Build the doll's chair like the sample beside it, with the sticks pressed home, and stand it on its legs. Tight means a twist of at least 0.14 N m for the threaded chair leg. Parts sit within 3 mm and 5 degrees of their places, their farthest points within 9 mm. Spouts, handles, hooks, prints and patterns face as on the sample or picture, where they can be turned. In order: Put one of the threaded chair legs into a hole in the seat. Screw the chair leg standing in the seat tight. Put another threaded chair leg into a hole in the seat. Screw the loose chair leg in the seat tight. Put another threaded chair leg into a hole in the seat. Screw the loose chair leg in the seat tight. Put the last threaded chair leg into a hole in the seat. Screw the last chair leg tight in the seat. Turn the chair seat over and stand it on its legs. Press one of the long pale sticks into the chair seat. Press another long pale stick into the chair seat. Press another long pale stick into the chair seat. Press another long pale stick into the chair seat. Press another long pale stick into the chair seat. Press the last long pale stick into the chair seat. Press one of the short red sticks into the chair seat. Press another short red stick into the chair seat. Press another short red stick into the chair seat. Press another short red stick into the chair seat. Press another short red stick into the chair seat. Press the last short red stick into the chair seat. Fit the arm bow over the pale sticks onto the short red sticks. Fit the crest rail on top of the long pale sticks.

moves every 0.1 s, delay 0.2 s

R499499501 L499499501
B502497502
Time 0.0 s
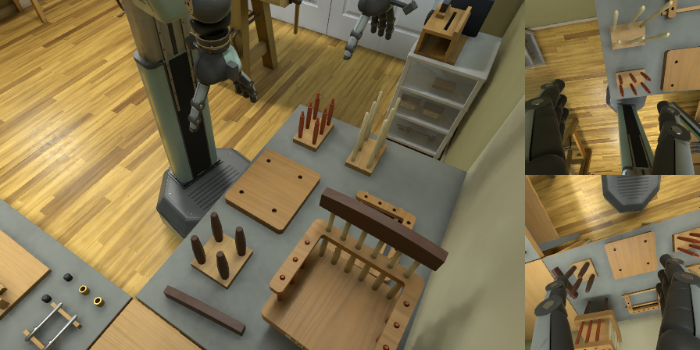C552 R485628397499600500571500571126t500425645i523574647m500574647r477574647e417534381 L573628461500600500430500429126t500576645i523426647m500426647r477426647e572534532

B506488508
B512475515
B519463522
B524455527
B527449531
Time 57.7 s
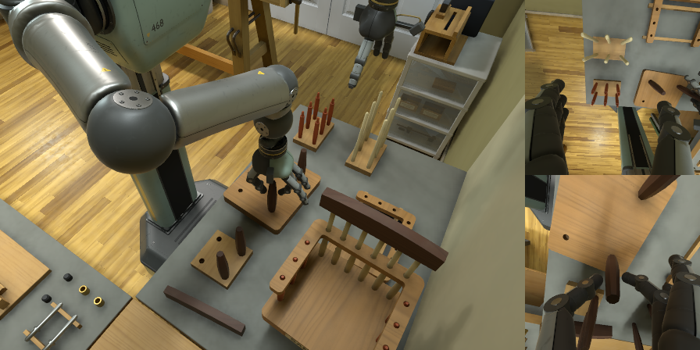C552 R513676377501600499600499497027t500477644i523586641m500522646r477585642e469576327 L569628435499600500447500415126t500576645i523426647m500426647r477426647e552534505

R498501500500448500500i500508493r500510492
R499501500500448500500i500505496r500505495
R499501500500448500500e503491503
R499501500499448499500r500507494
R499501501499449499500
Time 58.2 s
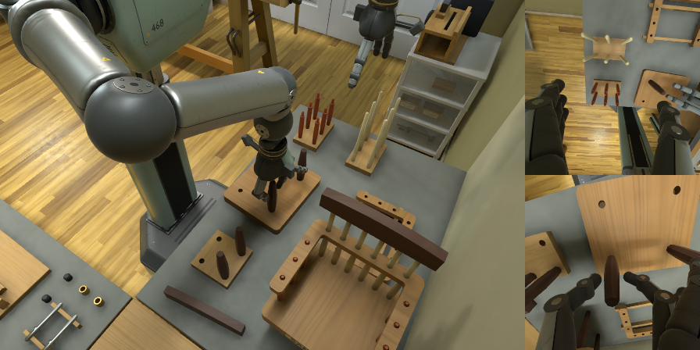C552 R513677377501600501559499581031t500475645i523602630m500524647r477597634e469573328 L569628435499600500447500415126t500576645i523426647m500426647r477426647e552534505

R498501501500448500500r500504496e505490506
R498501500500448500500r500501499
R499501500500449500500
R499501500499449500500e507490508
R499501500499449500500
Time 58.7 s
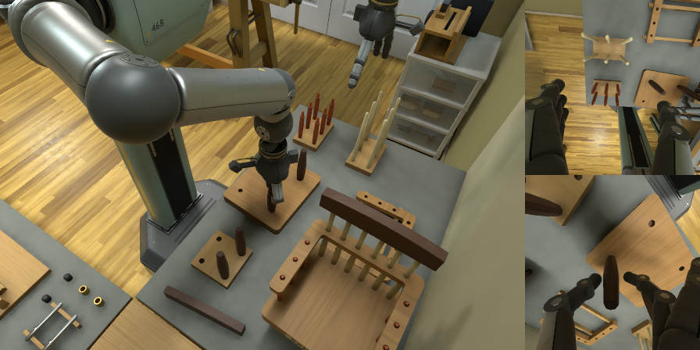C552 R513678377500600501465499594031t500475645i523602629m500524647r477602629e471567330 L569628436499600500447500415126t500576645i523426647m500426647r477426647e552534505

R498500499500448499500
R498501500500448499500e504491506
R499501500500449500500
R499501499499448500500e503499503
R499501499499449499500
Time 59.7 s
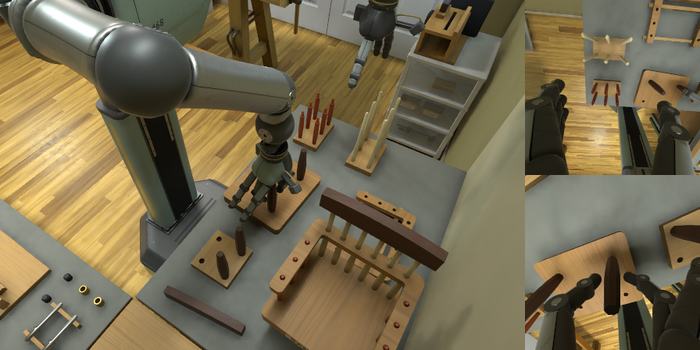C552 R513680376499600500427499432031t500475645i523602629m500524647r477603629e475561335 L569628435499600500447500415126t500576645i523426647m500426647r477426647e552534505

R499501500500449500500e501504500
R499501500500448499500
R499501500500448499500
R499500500499454500500t500503500m500497500
R499500500499475500500t500506500m500494500
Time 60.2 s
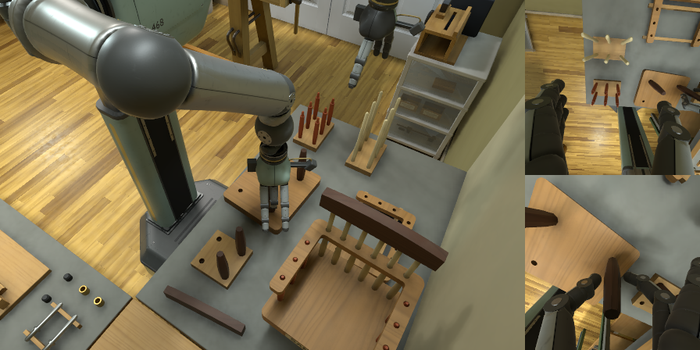C552 R513681376500600500506500400031t500475645i523602629m500524647r477603629e475561335 L569628436499600500447500415126t500576645i523426647m500426647r477426647e552534505

Rt500509500m500491500
R499500500500499500500t500505500m500495500
Rt500502499m500497499
Rt500514494i500497502m500477490r500497503
Rt500526487i500494505m500461477r500494505
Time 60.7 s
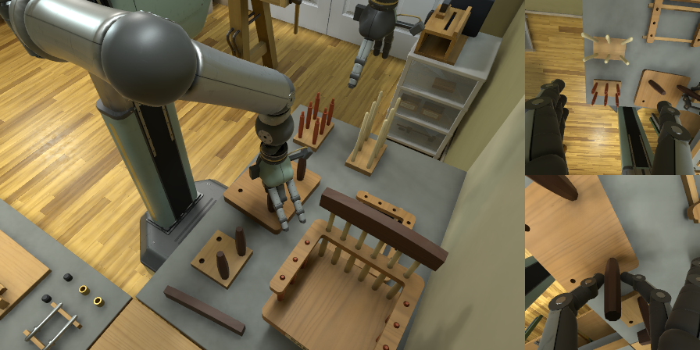C552 R513681376500600499547500412021t500480646i523602629m500519647r477603629e476558337 L569628436499600500447500415126t500576645i523426647m500426647r477426647e552534505

R499500500500507500500t500533482i500494505m500455469r500494505
R498500500501526500500t500532482i500494505r500494505
R498500500501544500500t500532482i500494505m500455469r500494505
R498500500500551500500i500493505r500494505
R498500500500552500500i500493504r500494504
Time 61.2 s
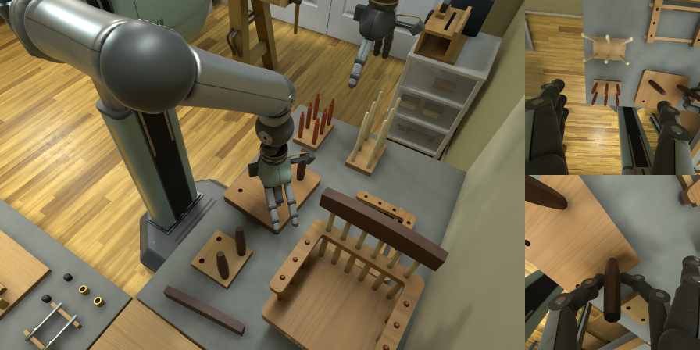C552 R513681376500600500522500402017t500481644i523595635m500516646r477596635e476560336 L569628436499600500447500415126t500576645i523426647m500426647r477426647e552534505

R498500500500552500500
R498500500500552500500i500494503r500497502e497511495
R498500500501552500500i500493504r500496502
R498500500501552500500
R498500501500552500500i500494503r500497502
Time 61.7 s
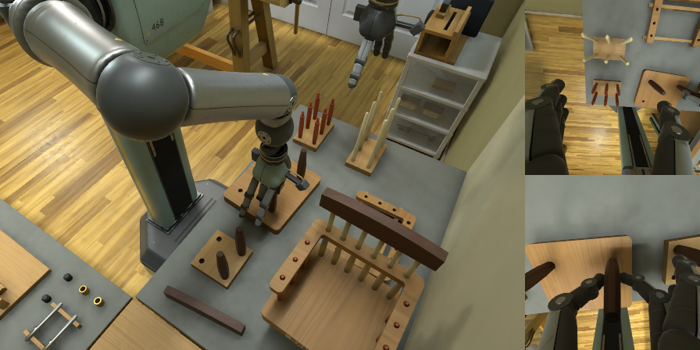C552 R513682376500600500439499421017t500482644i523587641m500516646r477589640e473567332 L569628436499600500447500415126t500576645i523426647m500426647r477426647e552534505

R498500501500551500500r500496502e497510496
R498500501500552500500
R498500501500552500500i500498501r500498501
R498500501501551500500r500498501
R498500501501551499500e497510497 Le501501498
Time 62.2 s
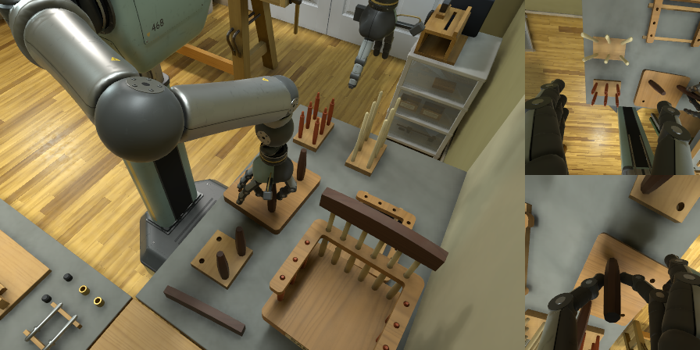C552 R513682376499600500400499508017t500482644i523579645m500516646r477582643e471573329 L569628435499600500447500415126t500576645i523426647m500426647r477426647e552534505

R498500501500552500500
R498500501500551500500
R499500501500551500500
R499500501500551500500e498510499
R499500501500552500500e503499502
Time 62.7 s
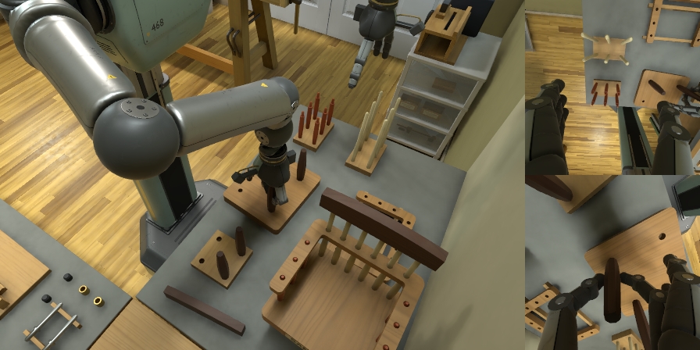C552 R513682377500600500459500591017t500482644i523577645m500516646r477581644e469580327 L569628435499600500447500415126t500576645i523426647m500426647r477426647e552534505

R499500501500552500500e503497502
R499500501500551500500
R500500501500551500500e501503501
R500500501500552500500e504496503
R500500501500552500500
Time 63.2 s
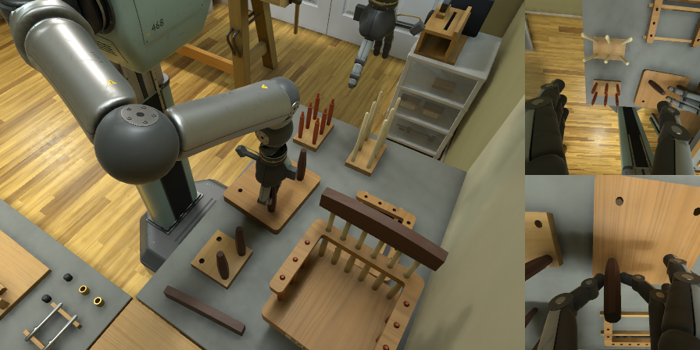C552 R513682377500600500553500585017t500482644i523577645m500517646r477581644e469582327 L569628435499600500447500415126t500576645i523426647m500426647r477426647e552534505

R500500500500552499500e500502500
R500500500500553499500e502496501
R500500500500553500500
R500500500500545500500t500521490m500468483
R500499500500526500500t500505498m500491497
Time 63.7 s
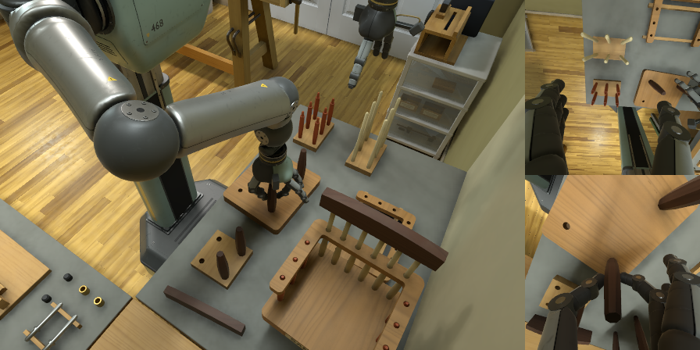C552 R513682377500600500600500503017t500482644i523577645m500516646r477581644e469581327 L569628435499600500447500415126t500576645i523426647m500426647r477426647e552534505

Rt500499500m500500501
R499499500m500501500
hold
Rt500500499m500500499
Rt500497500m500503500
Rt500497500m500504500
Rt500497500m500503500
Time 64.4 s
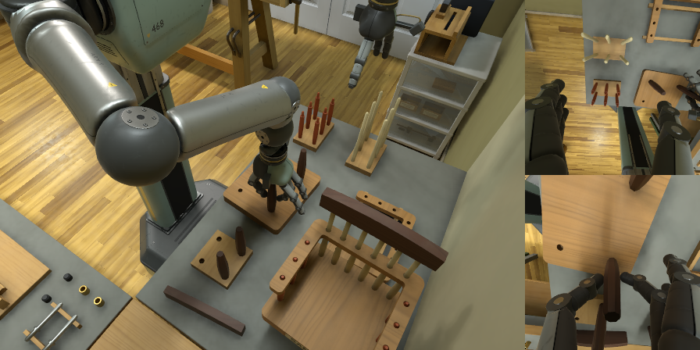C552 R513682377500600499596500470022t500479644i523577645m500519646r477581644e469583327 L569628435499600500447500415126t500576645i523426647m500426647r477426647e552534505

R499499500500494500500i500507496m500502500r500506497
R499499501500474500500i500514492m500502500r500513492e503494502
R499499501500456500500i500514492r500513492
R499499501500449500500i500513491r500511492e503489502 Le502501497
R498500500500449500500i500511492r500510492
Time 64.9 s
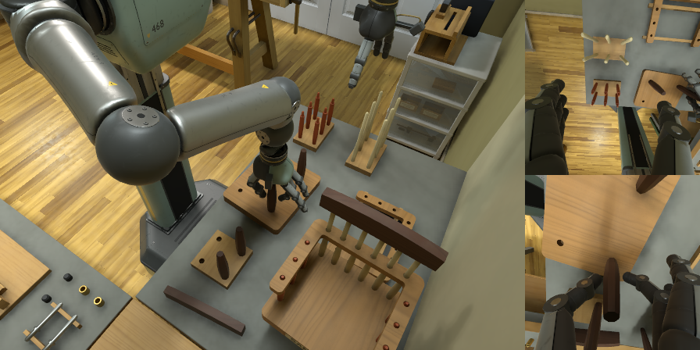C552 R513682377500600500599500487030t500475644i523584642m500523646r477586641e469582327 L569628435499600500447500415126t500576645i523426647m500426647r477426647e552534505

R499499500500449499500t500499501i500509493r500508493
R498499500500448500500i500507495e504490504
R499499501500447500500
R499500501500449499500e504488504
R498500500500448500500
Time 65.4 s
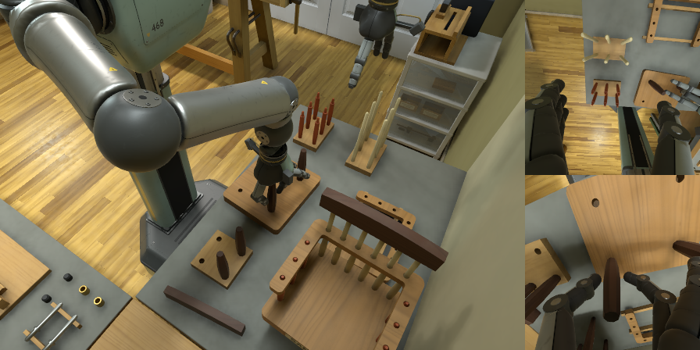C552 R513682377500600500566500575032t500474645i523601630m500524646r477601630e471576329 L569628435499600500447500415126t500576645i523426647m500426647r477426647e552535505

R498499500499448500500r500501500
R499499500500448499500
R499499500500448500500e505488506
R499499500500448500500
R499499500500448499500
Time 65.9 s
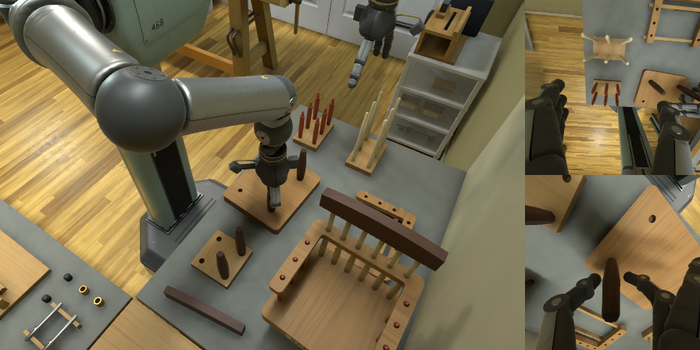C552 R513682377500600500475500597032t500474645i523603629m500524646r477603629e472570330 L569628436499600500447500415126t500576645i523426647m500426647r477426647e552534505

R499499500500448499500e504487506
R498499500499449500500
R499499500499449500500e504494505
R499500500500449500500e501501501
R499499499500448500500
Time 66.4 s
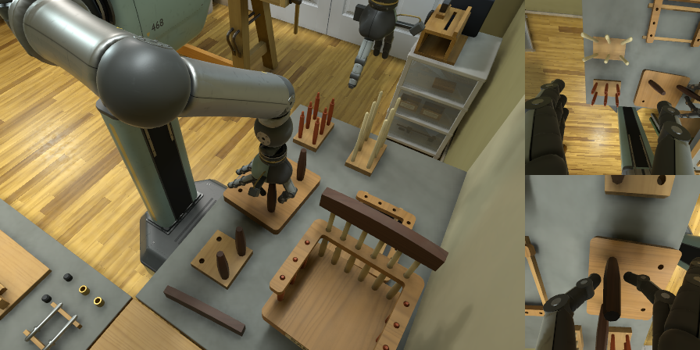C552 R513682377500600500405500532032t500474645i523603629m500524646r477603629e475563334 L569628435499600500447500415126t500576645i523426647m500426647r477426647e552534505

R499499499500449499500e500502500
R499499500500448499500
R499500500500449500500e501504500
R500499500499448500500e501503500
R499500500499448500500
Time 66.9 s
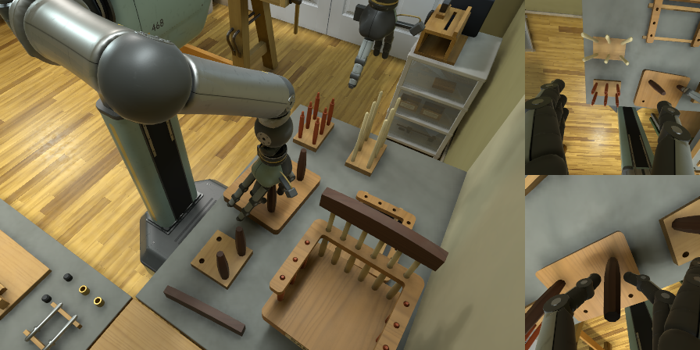C552 R513682376500600500420500440032t500474645i523603629m500524646r477603629e475562335 L569628435499600500447500415126t500576645i523426647m500426647r477426647e552535505

R499499500500448500500e501500501
R499499500500449500500
R499499500500449499500
R499499500500454499500t500503500m500498500
R499500500500474500500t500507500m500494500
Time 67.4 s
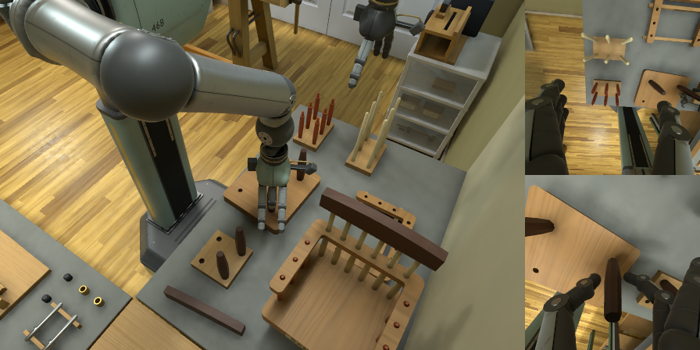C552 R513682376499600500506500400032t500474645i523603629m500524646r477603629e476562335 L569628436499600500447500415126t500576645i523426647m500426647r477426647e552535505

Rt500510500m500491500
Rt500506500m500495500
Rt500500499m500499500
Rt500510496i500499501m500486495r500498502
Rt500523490i500496503m500468484r500495504
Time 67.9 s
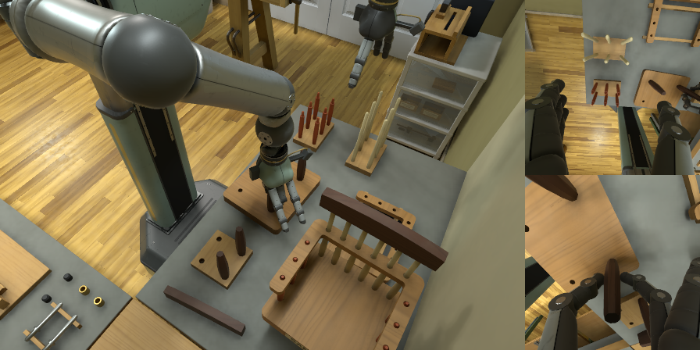C552 R513682377500600500547500412021t500479646i523603629m500519647r477603629e476559337 L569628436499600500447500415126t500576645i523426647m500426647r477426647e552535505

Rt500533482i500493506m500456470r500494505
Rt500534481i500494505m500456469r500494505
R498500500500515500500i500494505m500456469r500494505
R498500499500537500500i500494505r500494505
R498500499500549500500i500494504r500493505
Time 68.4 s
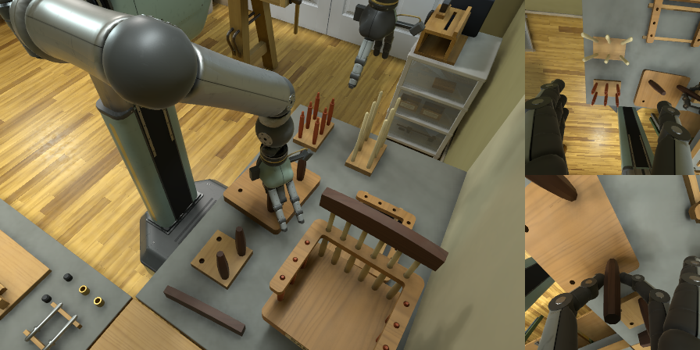C552 R513682377500600500544500410017t500481644i523596635m500516646r477596634e477559337 L569628436499600500447500415126t500576645i523426647m500426647r477426647e552535505

R497500499500551500500r500496503
R497500499501552500500i500496502
R497501499501552500500i500495503r500498501
R497501500500552500500i500494503r500499501e497512495
R497501500500551500500
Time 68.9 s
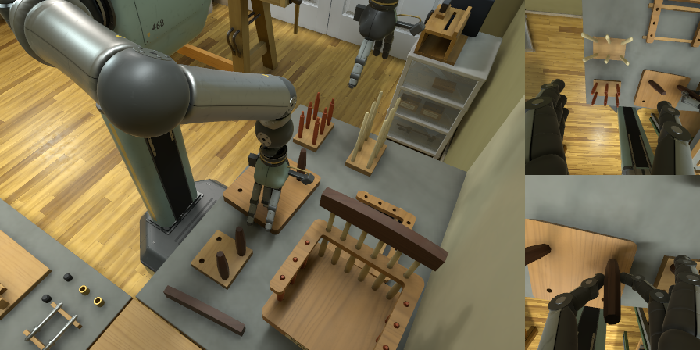C552 R513682376500600500455500411017t500481644i523588640m500516646r477590640e474566332 L569628436499600500447500415126t500576645i523426647m500426647r477426647e552535505

R497501501501552500500i500496502r500498501
R497501501501551500500i500496502r500499501
R497501501500552500500e497511496
R497501502500552500500i500497501r500499501
R497501502501551500500i500497501r500500499
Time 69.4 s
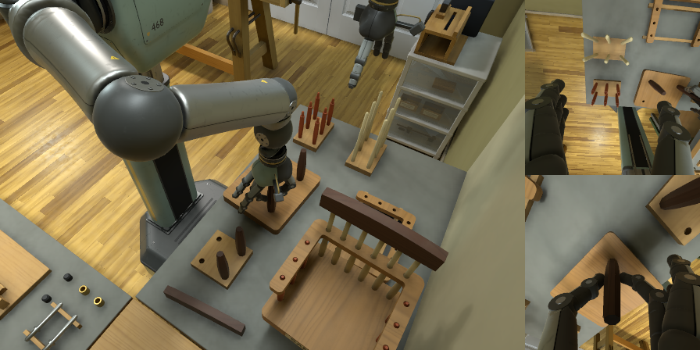C552 R513683376500600500401500488017t500481644i523581644m500516646r477588641e471573329 L569628435499600500447500415126t500576645i523426647m500426647r477426647e552534505

R497501502501551500500e497511497
R498501503501552500500
R498501503501551500500
R498501503500552500500
R499501503500552500500e501509501
